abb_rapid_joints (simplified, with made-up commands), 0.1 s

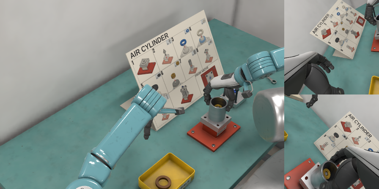R joints 141 41 -109 122 82 -60 62, 517 -101 132, 0 0 -100, 92 40 0, 51, tips 15 12 124, 24 78 126, 7 77 125. L joints 117 54 -73 120 80 -85 50, 526 189 172, 0 0 -100, -96 28 0, 57, tips 15 -10 124, 21 -83 126, 4 -83 125. Torso joints 149. Base. Camera -159 616 1005, 64 -40 -66, -52 -85 0
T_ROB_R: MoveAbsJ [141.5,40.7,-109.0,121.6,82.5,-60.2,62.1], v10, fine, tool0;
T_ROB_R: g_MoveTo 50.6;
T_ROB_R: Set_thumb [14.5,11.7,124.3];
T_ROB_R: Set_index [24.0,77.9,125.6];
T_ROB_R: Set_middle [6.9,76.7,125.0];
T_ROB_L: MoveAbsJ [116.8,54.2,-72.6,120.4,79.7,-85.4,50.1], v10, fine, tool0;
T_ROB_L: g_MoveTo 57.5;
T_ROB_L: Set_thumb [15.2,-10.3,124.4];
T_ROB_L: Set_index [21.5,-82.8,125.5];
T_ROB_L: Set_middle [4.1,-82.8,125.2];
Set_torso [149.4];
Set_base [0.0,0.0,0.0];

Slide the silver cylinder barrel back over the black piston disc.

T_ROB_R: MoveAbsJ [141.0,40.7,-109.3,122.0,81.6,-60.0,62.7], v30, fine, tool0;
T_ROB_R: g_MoveTo 36.0;
T_ROB_R: Set_thumb [16.5,28.7,122.3];
T_ROB_R: Set_index [22.9,68.5,124.4];
T_ROB_R: Set_middle [6.8,68.6,123.0];
T_ROB_L: g_MoveTo 58.1;
T_ROB_L: Set_thumb [15.3,-10.2,124.4];
T_ROB_L: Set_index [21.4,-83.0,125.5];
T_ROB_L: Set_middle [4.1,-82.9,125.2];
Set_base [0.1,0.0,0.0];
